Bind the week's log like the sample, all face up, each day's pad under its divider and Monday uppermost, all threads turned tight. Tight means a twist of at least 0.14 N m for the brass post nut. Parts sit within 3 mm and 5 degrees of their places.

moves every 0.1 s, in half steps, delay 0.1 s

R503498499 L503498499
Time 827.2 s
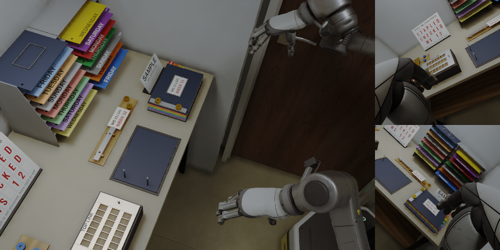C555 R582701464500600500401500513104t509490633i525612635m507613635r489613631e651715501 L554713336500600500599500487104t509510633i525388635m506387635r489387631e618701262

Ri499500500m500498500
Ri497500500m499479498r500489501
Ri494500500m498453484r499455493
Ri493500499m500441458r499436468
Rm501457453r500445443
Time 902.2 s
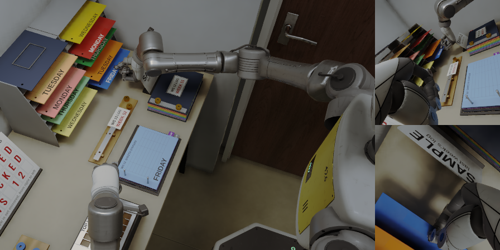C555 R456762494414542528540591487000t518547633i518558635m507547573r489543565e573721470 L467742366495596526520527406000t525434594i524441610m506457569r489459563e493661254

R562458480501500507500t505539476m500500497r500501497e558516522 Lt499500507
R577456476503500508500t505539476m500500497r500501497 Lt499501508
R588462471503500508500t505539476m500500497r500501498 Lt499500509
R597466469502500510500t505539476m500501498 Lt499502511
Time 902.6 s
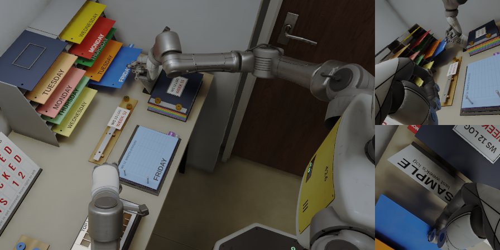C555 R470754489412537529536593489000t518547633i518557635m507547570r489544562e587724475 L467742366495596526520527406000t525434594i524441609m506457569r489459563e493661254

R601470466501500509500t505539476m500501498r500502499e593516517 Lt499501508
R594474456501500507500t505539476e581518508 Lt498504510
R578480443503500508500t505539476e562520497 Lt499501509
R551492419503500508500t505539476e533530483 Lt499500507
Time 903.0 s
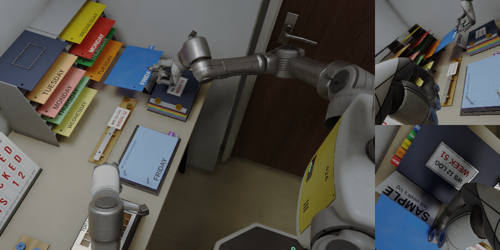C555 R490748481410532530531595490000t518547633i518557635m507548568r489546560e606727479 L467742366495596526520527406000t525434594i524441610m506457569r489459563e493662254

R530500402504500506500t505539476e504540469 Lt499502508
R519504391504500506500t505539476e488546460 Lt499501509
R517504390506500507500t505539476e482546456 Lt499502510
R518504388506500507500t505539476e479546452 Lt499501508
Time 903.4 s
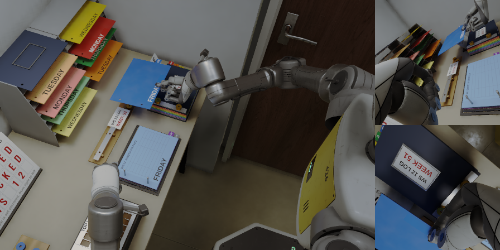C555 R496749457409526531526596494000t518547633i518557635m507548568r489547560e609737472 L467742366495596526520527406000t525433594i524441609m506457569r489459563e493662254

R517504390503498508500t505539476e476546449 Lt498504510
R516506392503498508500t505539476e473544445 Lt499501510
R516506392504500506500t505539476e471542440 Lt499501508
R516504392504500506500t505539476e468540437 Lt499502508
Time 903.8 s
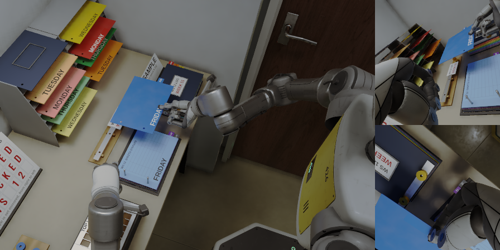C555 R499750435407521531521598497000t518547633i518557635m507548568r489547560e604746460 L467742366495596526520527406000t525433594i524441609m506457569r489459563e493661254

R517506390504500506500t505539476e469538433 Lt499501509
R517506390504500506500t505539476e468536431 Lt499502510
R515508400504500506500t505539476e473530435 Lt499501508
R514518424502500505500t505539476e486524451 Lt498504511
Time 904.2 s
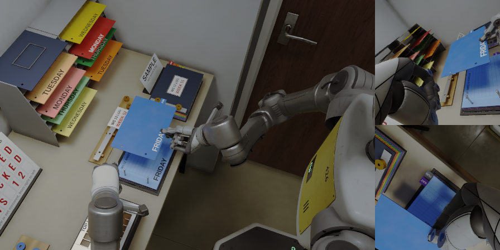C555 R502751414407517532517598499000t518547633i518557635m507548568r489547560e599752449 L467742366495596526520527406000t525433594i524441609m506457569r489459563e493661254

R511528448t505539476e500518468 Lt499501508
R506538474t505539476e512510486 Lt499500509
R504542491500498500500t505539476e518506499
R503538499t505539476 Lt499500507
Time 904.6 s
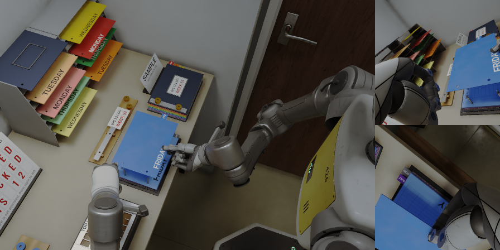C555 R503758405406515532516599500000t518547633i518557635m507548568r489547560e599757441 L467742366495596526520527406000t525433595i524441610m506457569r489459563e493662254

R503528499t505539476 Lt499501507i499509465
R502514501t505539476
Rt505539476 Lt499502510
Rt505539476 Lt498504510
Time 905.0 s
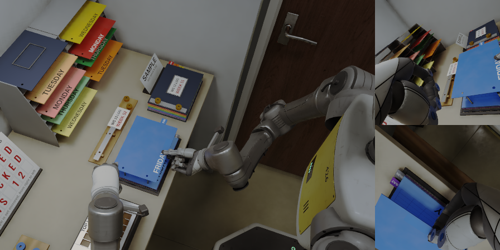C555 R503763404406515531516599500000t518547633i518557635m507548568r489547560e601757442 L467742366495596526520527406000t525434595i524441610m506457569r489459563e493662254

R504498502t505539476
Rt505539476
Rt505539477 Lt499500509
R504498502t505539477 Lt499501510
Rt505539477i509460473 Lt499500507
Rt505539476 Lt498504510
Rt505539476 Lt499501509
Rt505539476 Lt499500507
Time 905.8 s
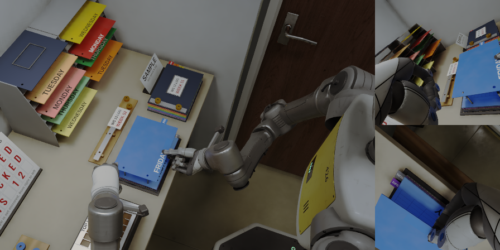C555 R504762405406515531516599500000t518547633i518557635m507548568r489547560e601757442 L467742366495596526520527406000t525433594i524441610m506457569r489459563e493662254

Rt505539476 Lt499502508
R504504502t505539476 Lt499501509
R504512502502502501500t505539476 Lt499502510
R504514502t505539476 Lt499501508
R504512502t505539476 Lt498504510
R504512502t505539476 Lt499501509
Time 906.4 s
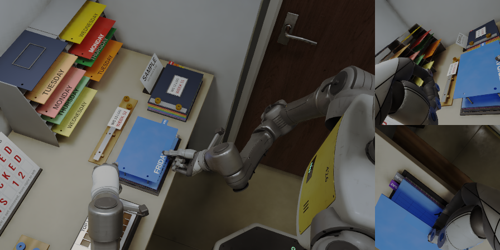C555 R504765405407514532516599501000t518547633i518557635m507548568r489547560e602757442 L467742366495596526520527406000t525433594i524441610m506457569r489459563e493662254

R502512501t505539476 Lt499501507
R502514501t505539476 Lt499502508
R503518499t505539476 Lt499501509
R503514499t505539476 Lt499502510
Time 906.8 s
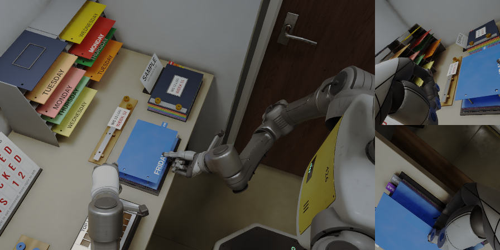C555 R504767405407514532516599501000t518546633i518557635m507548568r489547560e603757442 L467742366495596526520527406000t525433594i524441609m506457569r489459563e493662254

Rt505539477 Lt499501508
Rt505539476 Lt498504510
R502498501t505539476 Lt499501510
Rt504536480i508463477 Lt499501508
R502502501496500494500t501517493i503482492 Lt499502508
